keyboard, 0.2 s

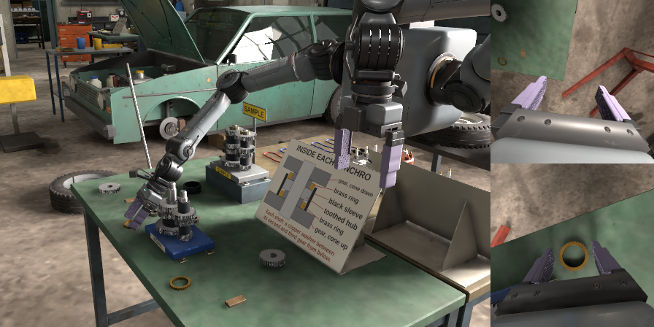R -365 712 1408, -59 77 -25, -39 0 92, 73. L 208 286 764, 0 100 0, 56 0 -83, 94. Base. Camera 732, 0 34 94, 100 -1 0

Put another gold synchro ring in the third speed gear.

R> x40
